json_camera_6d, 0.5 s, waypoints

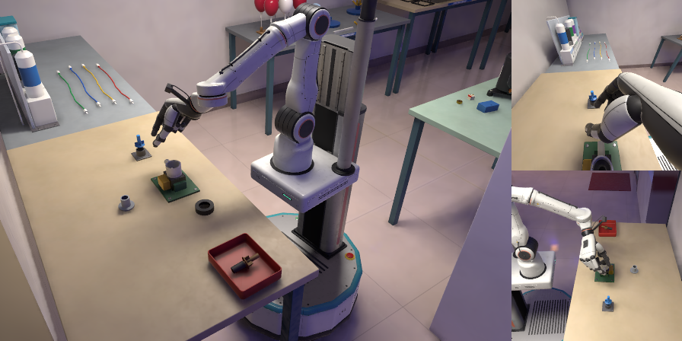R -333 -114 1413, -59 75 30, -28 -54 79, 27, tips 21 33 177, 22 101 178, 9 62 105, -14 57 94, -30 55 85. Base. Camera 866, 1 -82 -57
{"arm": {"position": [-0.333, -0.114, 1.413], "rotation": [-0.758, -0.380, -0.530, -0.281, -0.542, 0.792], "gripper": 0.027, "thumb": [0.021, 0.033, 0.177], "index": [0.022, 0.101, 0.178], "middle": [0.009, 0.062, 0.105], "ring": [-0.014, 0.057, 0.094], "little": [-0.030, 0.055, 0.085]}, "base": [0.000, 0.000, 0.000]}

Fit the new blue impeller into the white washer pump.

{"arm": {"position": [-0.421, -0.183, 1.485], "rotation": [-0.973, 0.079, -0.217, -0.224, -0.553, 0.802], "gripper": 0.027, "thumb": [0.022, 0.033, 0.177], "index": [0.022, 0.101, 0.178], "middle": [0.009, 0.062, 0.106], "ring": [-0.014, 0.057, 0.093], "little": [-0.030, 0.056, 0.084]}, "base": [0.000, 0.000, 0.000]}
